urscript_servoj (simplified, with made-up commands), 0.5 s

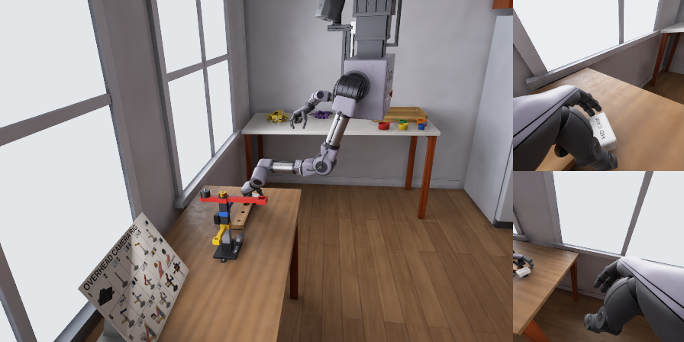R joints -5 56 116 74 -58 18, 460 -352 299, -8 46 -88, 99 17 0, 48, tips 15 16 124, 23 78 126, 5 79 125, -11 40 66, -27 38 59. L joints 12 -1 74 31 -53 -12, 530 155 46, -6 -42 -90, -99 15 0, 76, tips 15 -1 124, 25 -92 126, 5 -92 125, -11 -40 66, -27 -38 59. Torso joints 654. Base. Camera -256 1691 897, 41 -83 -38, -90 -43 -5
right: servoj([-0.0791, 0.9833, 2.0278, 1.2901, -1.0074, 0.3187])
right: rq_move(128)
right: set_thumb([0.015, 0.016, 0.124])
right: set_index([0.023, 0.078, 0.126])
right: set_middle([0.005, 0.079, 0.125])
right: set_ring([-0.011, 0.040, 0.066])
right: set_little([-0.027, 0.038, 0.059])
left: servoj([0.2009, -0.0203, 1.2835, 0.5412, -0.9193, -0.2080])
left: rq_move(53)
left: set_thumb([0.015, -0.001, 0.124])
left: set_index([0.025, -0.092, 0.126])
left: set_middle([0.005, -0.092, 0.125])
left: set_ring([-0.011, -0.040, 0.066])
left: set_little([-0.027, -0.038, 0.059])
set_torso([0.654])
set_base([0.000, 0.000, 0.0000])

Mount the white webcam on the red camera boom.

right: servoj([-0.0789, 0.9836, 2.0273, 1.2911, -1.0072, 0.3183])
right: set_thumb([0.015, 0.015, 0.124])
right: set_index([0.024, 0.078, 0.126])
left: servoj([0.2034, -0.0256, 1.2643, 0.5400, -0.9024, -0.2171])
left: rq_move(72)
left: set_thumb([0.015, -0.006, 0.125])
left: set_index([0.024, -0.089, 0.125])
left: set_middle([0.005, -0.087, 0.125])
left: set_ring([-0.011, -0.039, 0.066])
left: set_little([-0.027, -0.038, 0.060])
set_base([0.000, 0.000, 0.0001])
